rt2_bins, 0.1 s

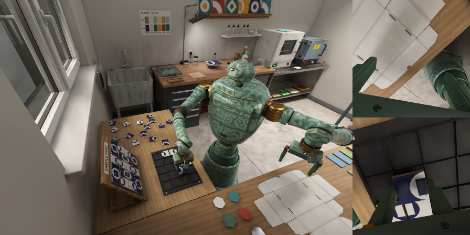R 597 -50 42, 0 0 -100, 86 -51 0, 49. L 346 426 229, 0 0 -100, 0 -100 0, 110. Base. Camera 1080 282 847, -63 -51 -59, -64 77 2

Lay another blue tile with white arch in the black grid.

0 128 128 128 128 128 128 165 128 128 128 128 128 128 0 128 128 128
